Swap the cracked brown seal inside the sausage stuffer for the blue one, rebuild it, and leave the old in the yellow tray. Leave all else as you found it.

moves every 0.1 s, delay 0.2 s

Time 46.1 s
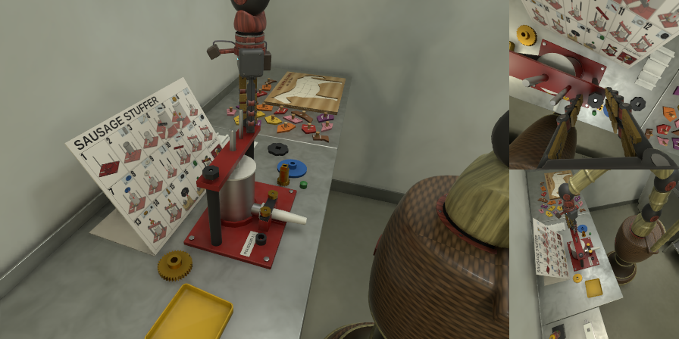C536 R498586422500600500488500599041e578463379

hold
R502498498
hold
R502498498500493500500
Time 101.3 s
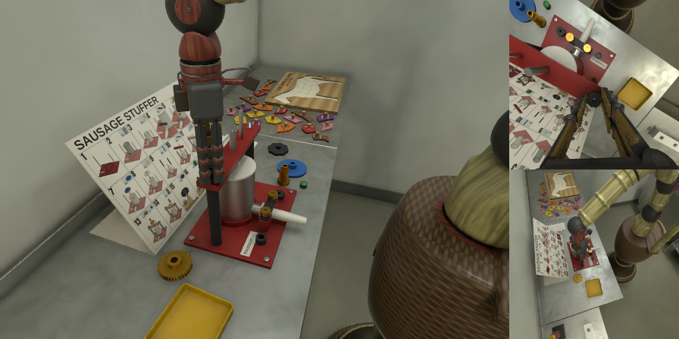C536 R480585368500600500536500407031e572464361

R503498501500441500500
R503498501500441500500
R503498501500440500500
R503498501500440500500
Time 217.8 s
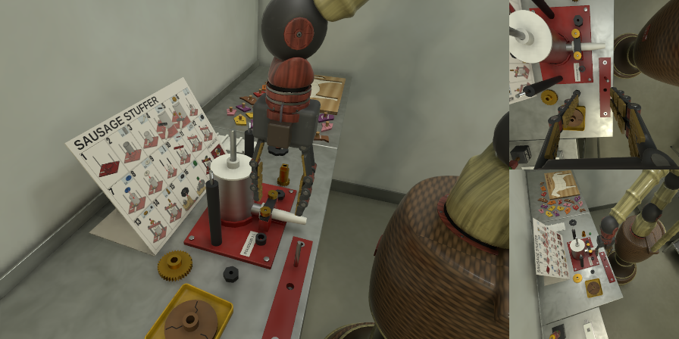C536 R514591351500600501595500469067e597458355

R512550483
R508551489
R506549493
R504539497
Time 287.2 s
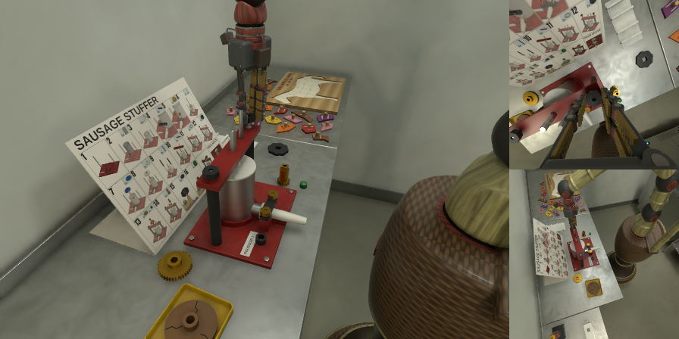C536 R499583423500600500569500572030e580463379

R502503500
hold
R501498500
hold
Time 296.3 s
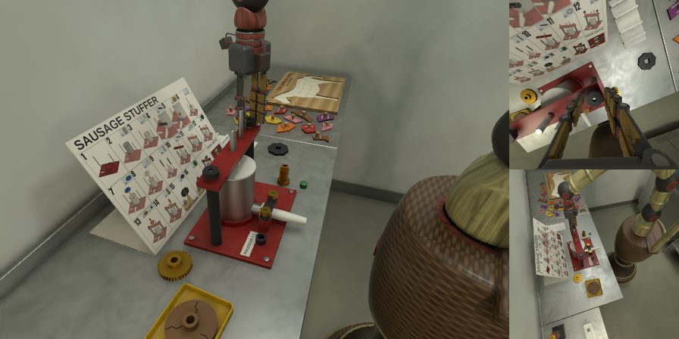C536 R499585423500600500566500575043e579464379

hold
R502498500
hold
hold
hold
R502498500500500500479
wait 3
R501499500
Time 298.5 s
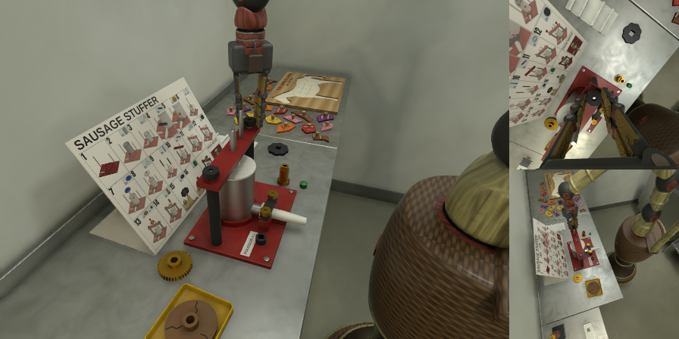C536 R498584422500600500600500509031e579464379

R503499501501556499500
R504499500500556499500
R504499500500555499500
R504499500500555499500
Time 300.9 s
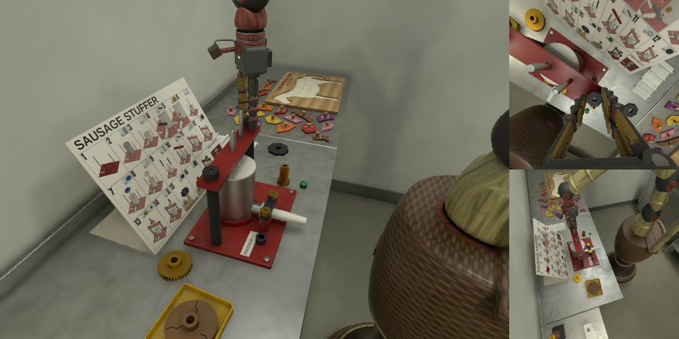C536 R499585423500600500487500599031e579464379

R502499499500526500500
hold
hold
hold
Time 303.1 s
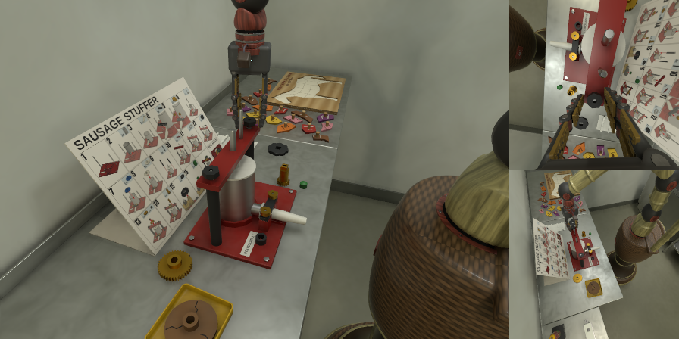C536 R499585422501600500400501498043e579464379

R501498500499437501500
R502498500500437500500
R501498501500436500500
R501499500499436500500
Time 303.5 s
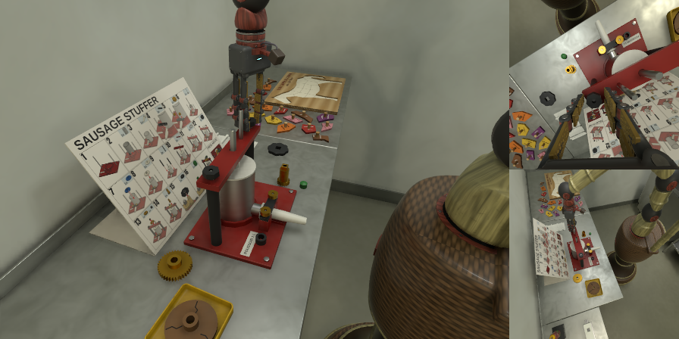C536 R499585423500600500448500415043e579464379

R501499500499436501500
R502499500499436501500
R502498500500436501500
R502498500500436500500
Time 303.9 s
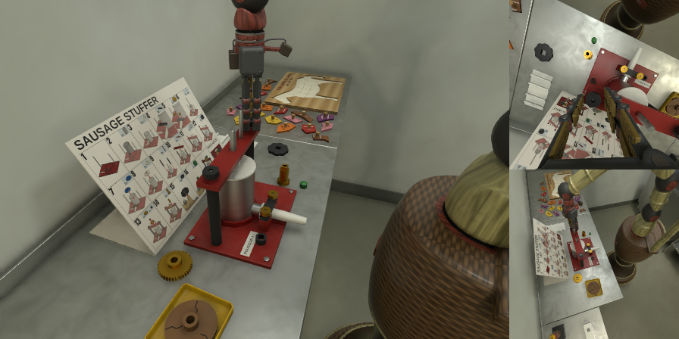C536 R499585423500600499534499406043e579464379

R502498500500436500500
R501498501499436500500
R501498501499436501500
R501499500499436501500
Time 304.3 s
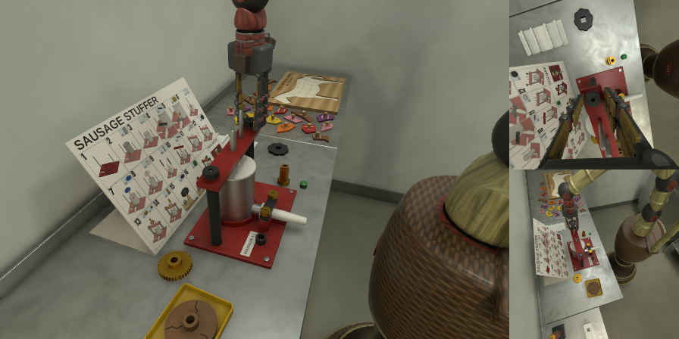C536 R499585423501600500595499468043e579464379

R502499500500436501500
R502498500500436501500
R502498500500448500500
R502498500499471500500
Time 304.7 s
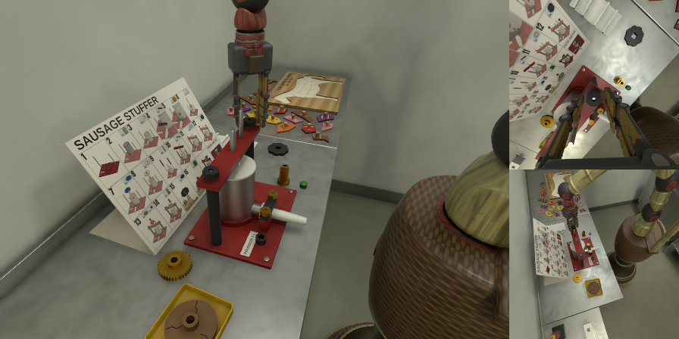C536 R499585423500600500589500545043e579464379

hold
hold
hold
R502499500500500500479
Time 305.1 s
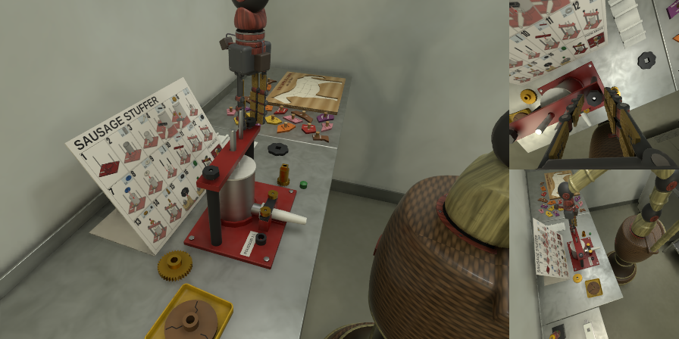C536 R499585423500600499567500574043e579464379

hold
hold
hold
hold
hold
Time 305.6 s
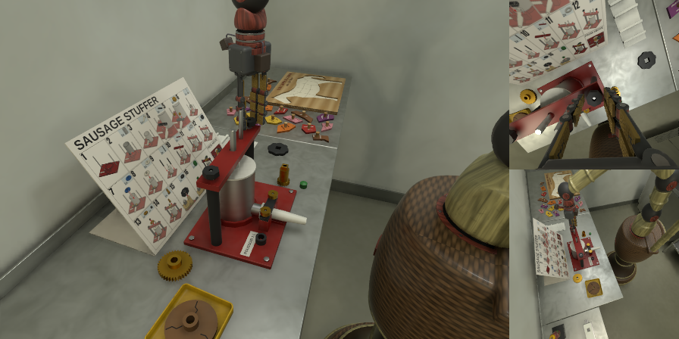C536 R499585423501600499567500574038e579464379

hold
hold
hold
hold
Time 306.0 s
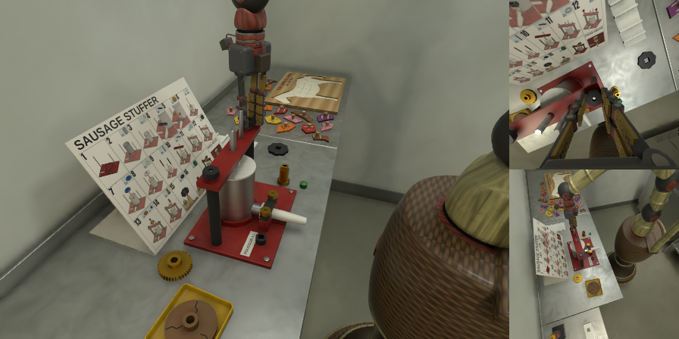C536 R499585423501600499567500574030e579464379

R501498500501510500500
R501498500501532500500
R501498500501551500500
R502498501501559499500
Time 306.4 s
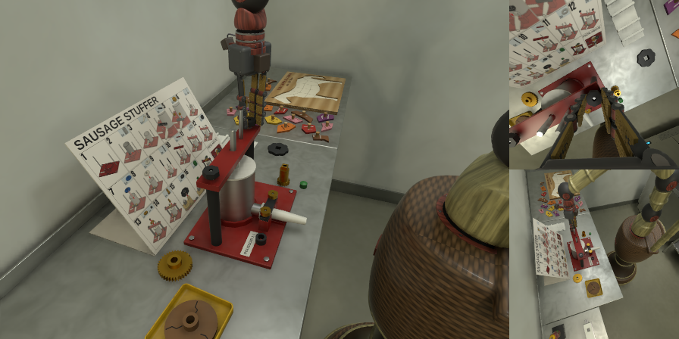C536 R499585423500600499579500561030e579464379

R502498501501559499500
R503498501501559499500
R503498501501559499500
R503498501501560498500
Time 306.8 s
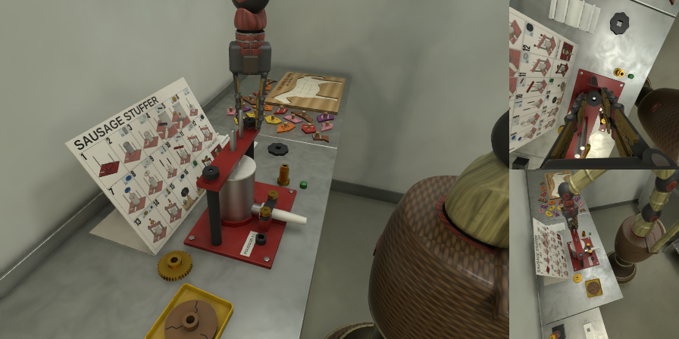C536 R498585422500600499599500483030e579464379

R504498501500560498500
R504498500500560498500
R505498500500559498500
R505498500500559498500
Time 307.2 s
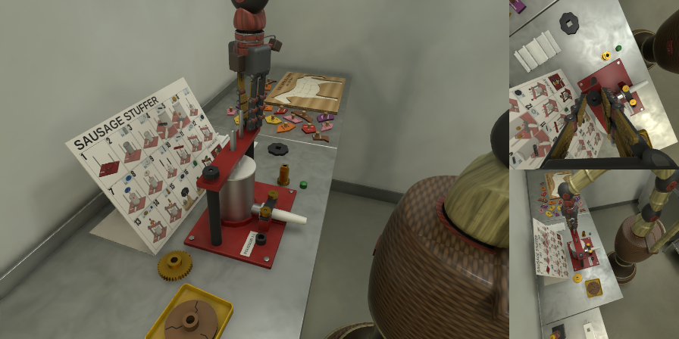C536 R498585423500600500562500421030e579464379

R505498499500559498500
R505498499500560498500
R505498498500560498500
R505498498500560498500
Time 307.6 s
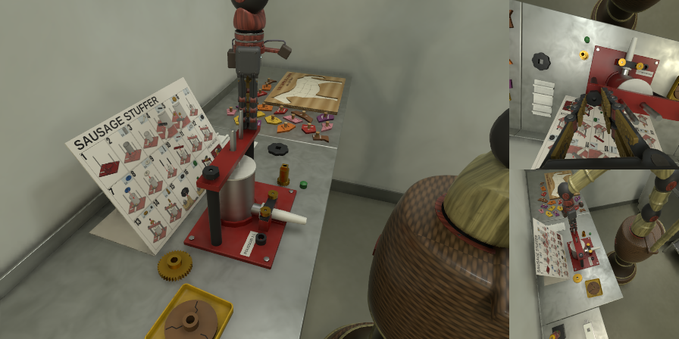C536 R498585423500600500484500401030e579464379

R505498498500559498490
R505498497500559498500
R504498497499559498500
R504498497499560498500
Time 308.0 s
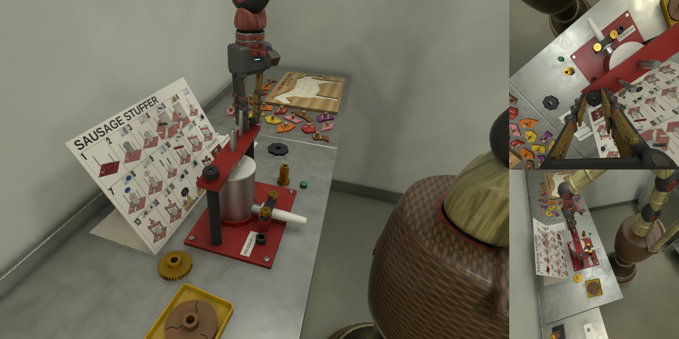C536 R498585424499600500416499446030e579464379

R503498497499560499500
R503498496499559499500
R502498496499559498500
R502498497499559498500
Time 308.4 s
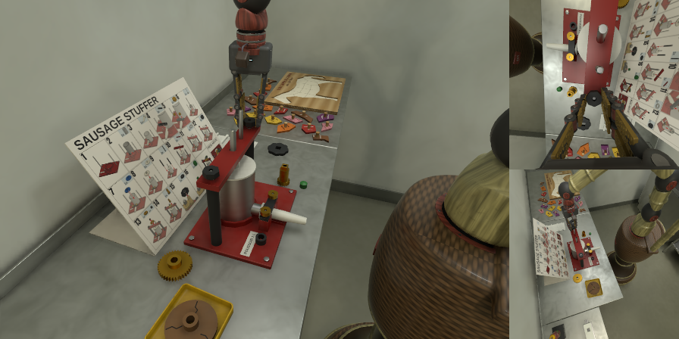C536 R499585424499600500404499527030e580464379

R501498497499560499500
R501498497500560499500
R501498498500560499500
R501498498500559499500
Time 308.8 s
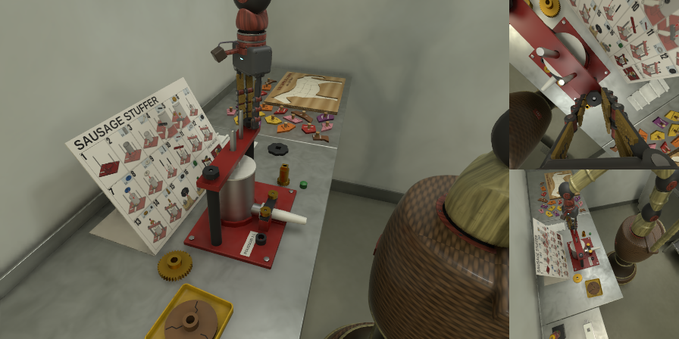C536 R499585423500600500464500593030e579464379

R501498498500549499500
R500498499500527499500
hold
hold
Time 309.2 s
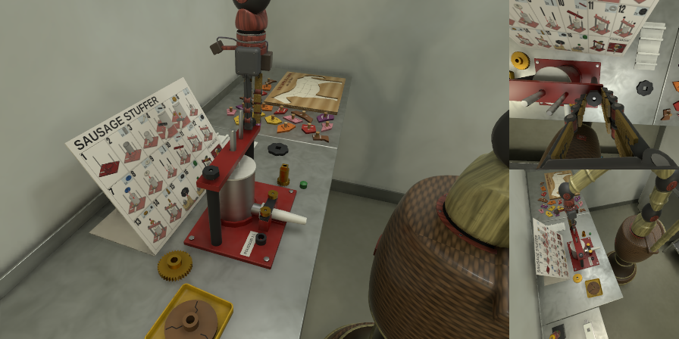C536 R499585423500600500526500596030e579464379

R501498499500500500513
hold
hold
hold
R501498500
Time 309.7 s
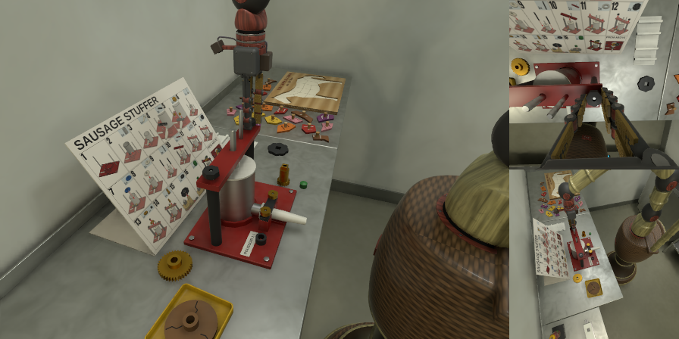C536 R499585423500600500529500596031e579464379

hold
R502499501500497500500
R502499501499477500500
R502498500499454501500
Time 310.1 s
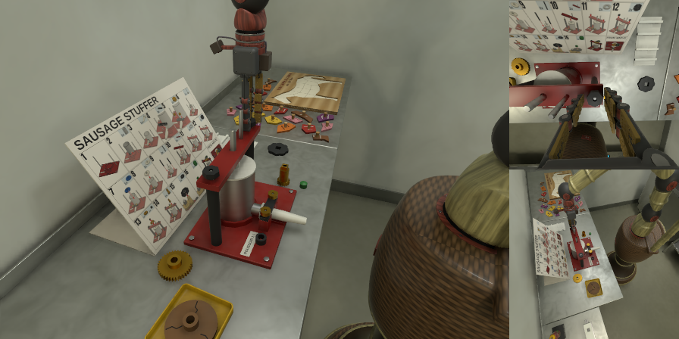C536 R499585423501600500528500596043e579464379

R501498500499439501500
R502498500499436501500
R502499500499436500500
R501498501500436501500
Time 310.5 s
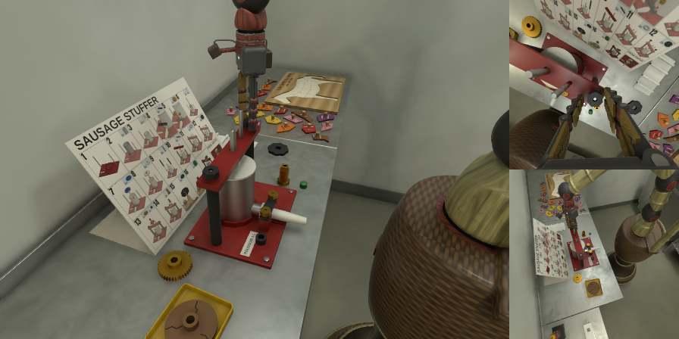C536 R499585423500600499455501589043e579464379

R501498500500436501500
R502498500499436501500
R502499500499436500500
R502499501499436500500
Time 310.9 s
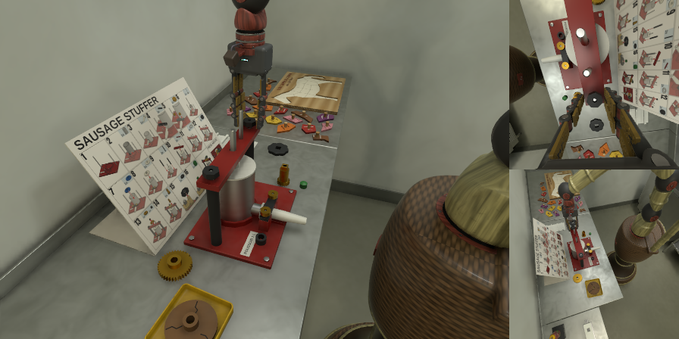C536 R499585423500600500405500532043e579464379

R501498501499436501500
R501498500499436501500
R502498500500436501500
R502499500500436501500
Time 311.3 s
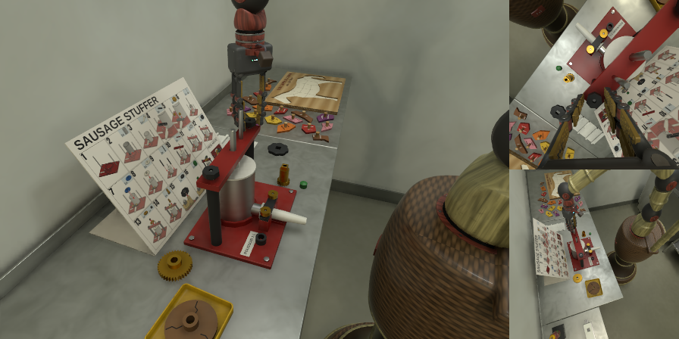C536 R499585423500600499423500437043e579464379

R502498500500436501500
R501498501499436500500
R501498501499436500500
R501499500499437500500
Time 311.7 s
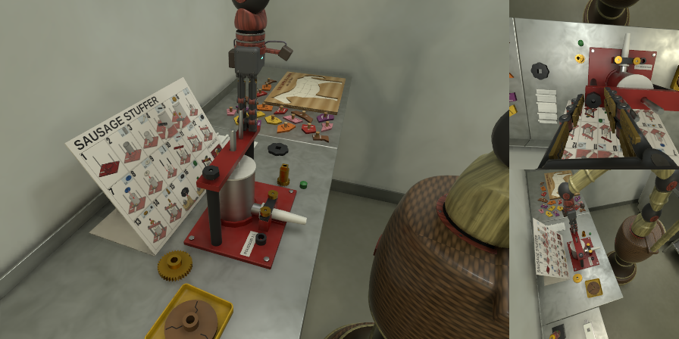C536 R499585423500600500490500400043e579464379

R502499500500437501500
R502498500500436501500
R502498500499436501500
R502498500499436501500
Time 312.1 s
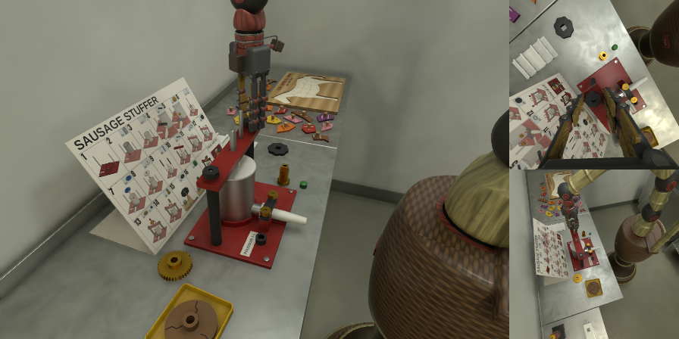C536 R499585423501600500571499430043e579464379

R501499500499436501500
R501498500500436501500
R501498500500436501500
R502498500499439501500
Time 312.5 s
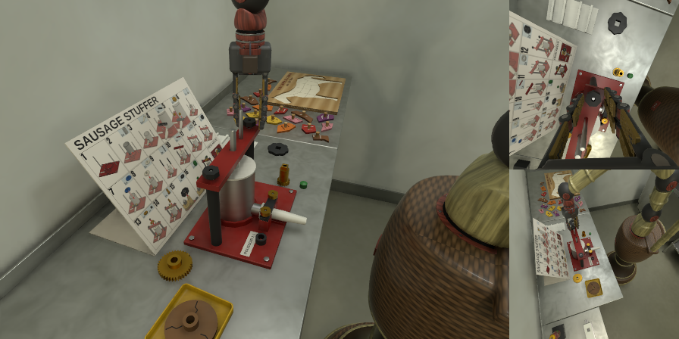C536 R499585423501600500597500523043e579464379

R502499500499459500500
R502499501500482500500
hold
hold
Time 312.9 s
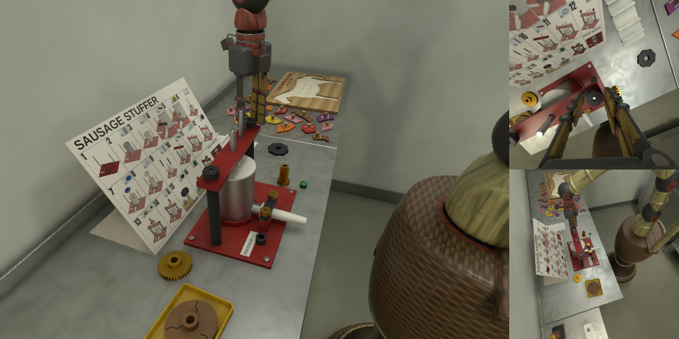C536 R499585423501600500568500573043e579464379

R502498500500500500479
hold
hold
hold
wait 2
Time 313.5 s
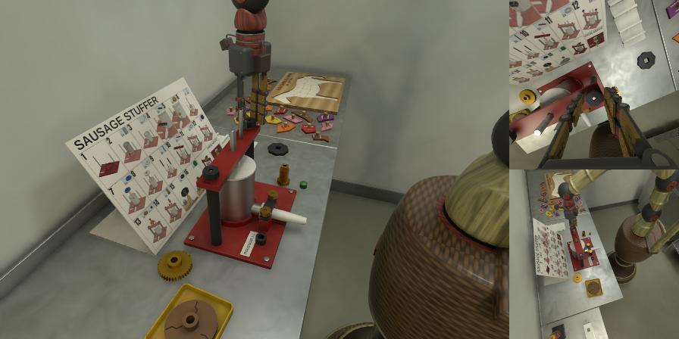C536 R499585423501600500567500574040e579464379

hold
hold
hold
hold
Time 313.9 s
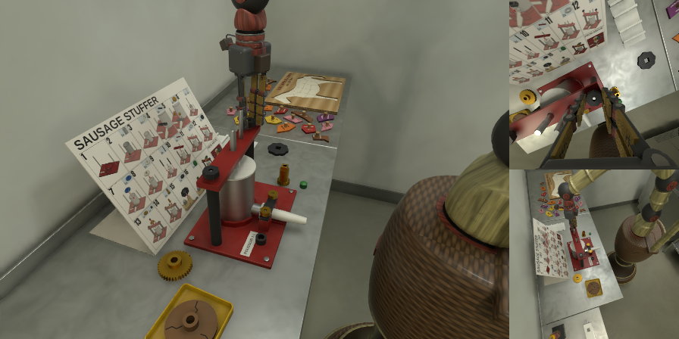C536 R499585423501600500567500574032e579464379

R501498500500503500500
R501498500500521500500
R501498500500542500500
R502498500501554500500
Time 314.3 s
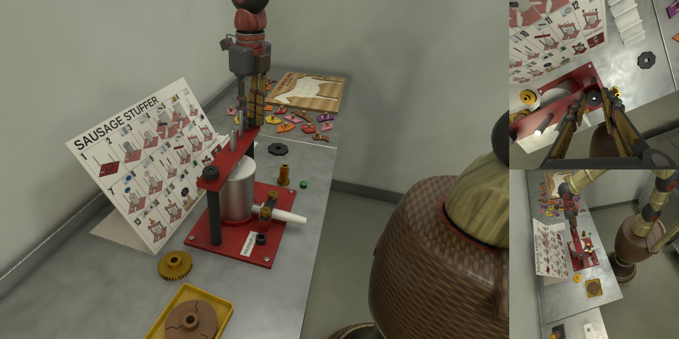C536 R499585423501600500568500573032e579464379

R502498501501557500500
R502498501501557499500
R503498501501558499500
R503498501501558499500
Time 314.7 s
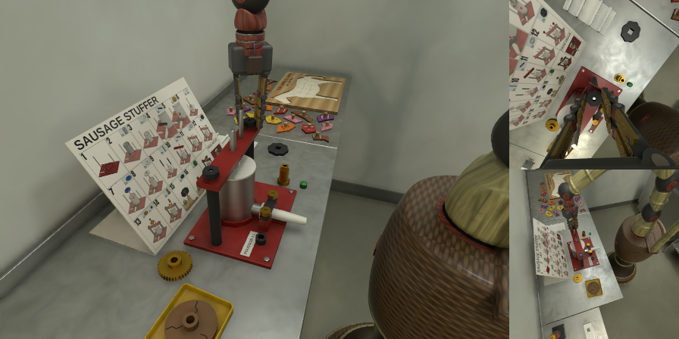C536 R498585422500600500600500505032e579464379

R503498501501557499500
R504498500500557499500
R504498500500558499500
R504498500500558499500
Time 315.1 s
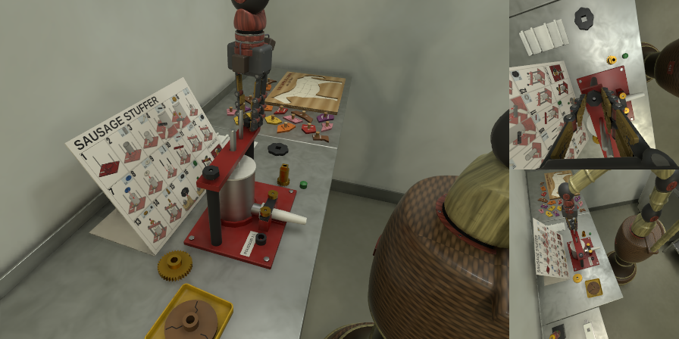C536 R498585423500600500580500439031e579464379

R505498499500557499500
R505498499500557499500
R504498499500558499500
R504498498499558499500
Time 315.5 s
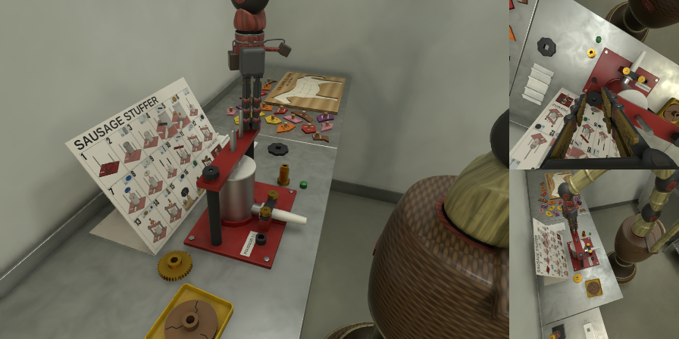C536 R498585423500600501501501400031e579464379

R504498498499558499500
R504498498499557499500
R503498498499557499500
R503498498500558499500
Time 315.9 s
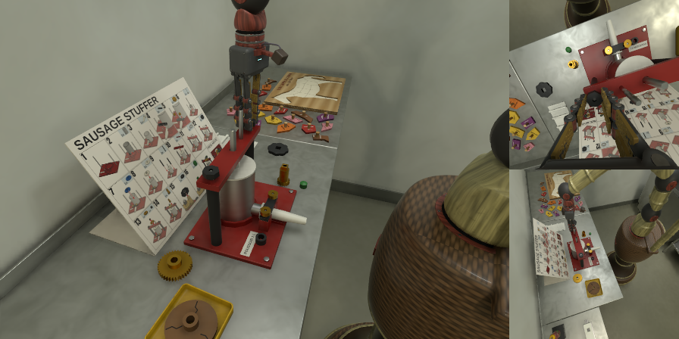C536 R498585423500600500436500423031e579464379

R503498498500558499500
R503498498500557499500
R502498498500557499500
R502498498500558499500
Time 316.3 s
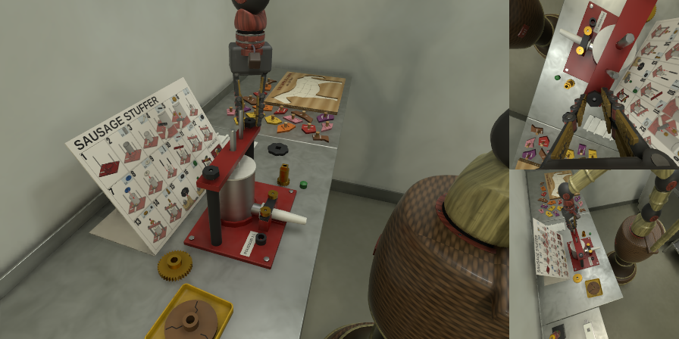C536 R499585423500600500400500503031e579464379

R502498498500558499500
R502498498500558499500
R502498498500557499500
R502498499500557499500
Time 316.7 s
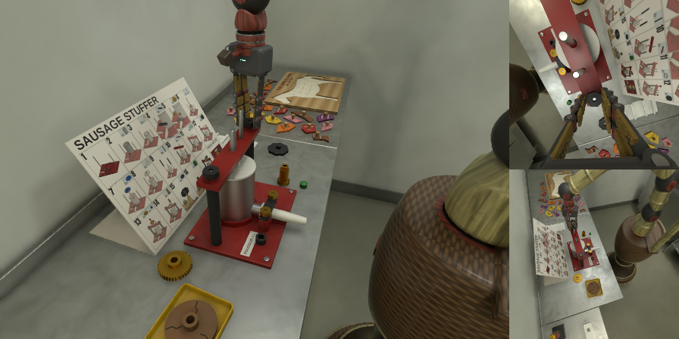C536 R499585423500600500433500575031e579464379

R502498499500556500500
R502498499500547500500
R502498499500534500500
R502498499500518500500
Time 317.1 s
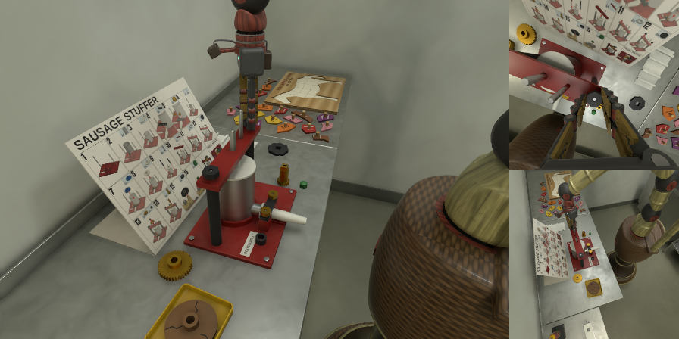C536 R499585423500600500506500600031e579464379

hold
hold
R502498500500500500512
hold
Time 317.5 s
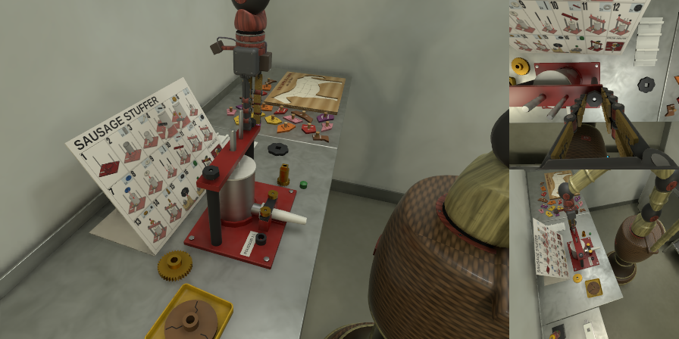C536 R499585423500600500528500596031e579464379

hold
hold
hold
R501499500
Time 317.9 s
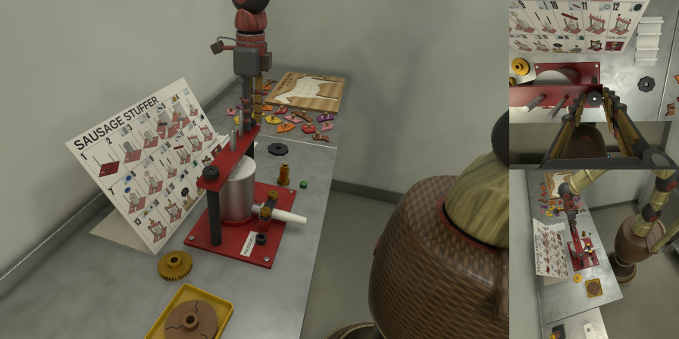C536 R499585423500600500529500596040e579464379

R501499500500497500500
R502499500500477500500
R502498500499454500500
R502498500499440500500
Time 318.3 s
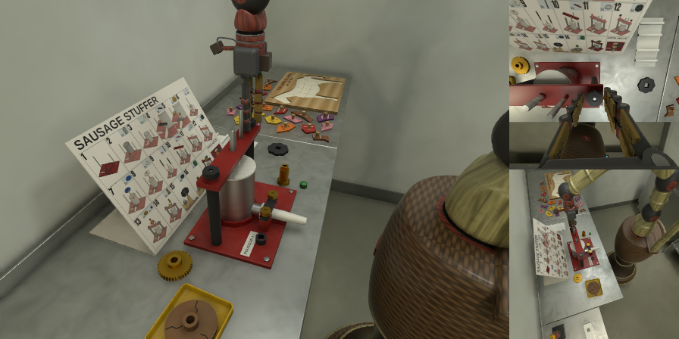C536 R499585423500600500525500597043e579464379

R501498501499436501500
R501499500499436501500
R502498500499436501500
R502498500500436500500
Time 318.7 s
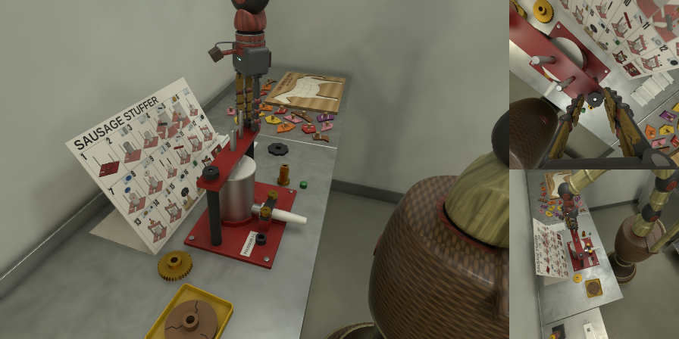C536 R499585423500600499437501577043e579464379

R502498501500436500500
R501499500499436500500
R501499500499436500500
R502498501499436501500
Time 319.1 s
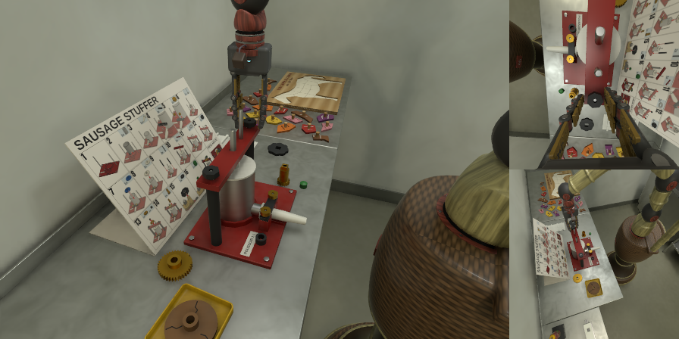C536 R499585423501600500400501498043e579464379

R502498501499436501500
R502498500499436500500
R501499500500439500500
R501499500500459500500
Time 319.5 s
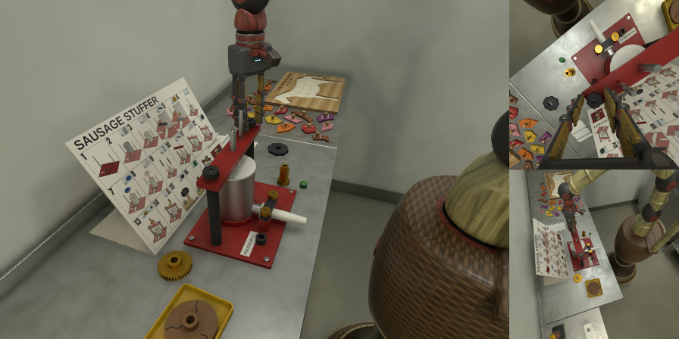C536 R499585423501600500439500421043e579464379

R502498500500482500500
hold
hold
hold
